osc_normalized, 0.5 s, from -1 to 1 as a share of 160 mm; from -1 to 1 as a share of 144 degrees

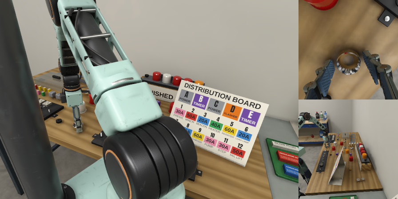R 197 544 25, 0 -1 -100, -39 -92 1, 62. Base. Camera -123 -110 558, 69 53 -49, 64 -76 8

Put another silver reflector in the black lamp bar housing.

[0.000, 0.000, -0.002, 0.000, 0.000, 0.000, 0.39, 0.000, 0.000, 0.000]
